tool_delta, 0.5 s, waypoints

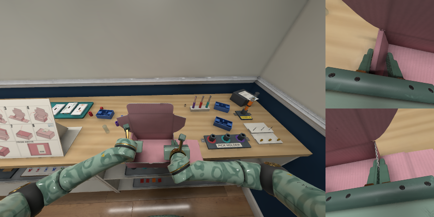R 59 529 299, -2 59 81, 100 -1 3, 2. L -160 540 299, -13 81 57, 99 13 3, 32. Base. Head -2 43. Camera 571, 0 68 73, 100 0 0

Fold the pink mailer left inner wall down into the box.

R496499502500500499498 L502495498489499491482 B500500500 E501500
